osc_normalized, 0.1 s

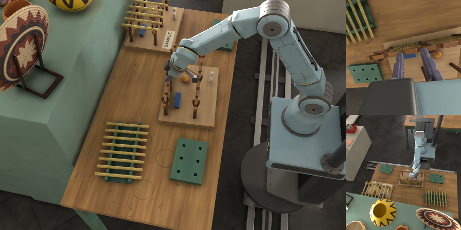R 647 -18 196, 42 2 -91, 5 -100 0, 34. Base. Camera 459 825 1294, 10 -52 -85, -98 -19 0

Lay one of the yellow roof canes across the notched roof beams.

[0.000, 0.000, 0.000, 0.000, 0.000, 0.000, 0.06, 0.000, 0.019, 0.000]
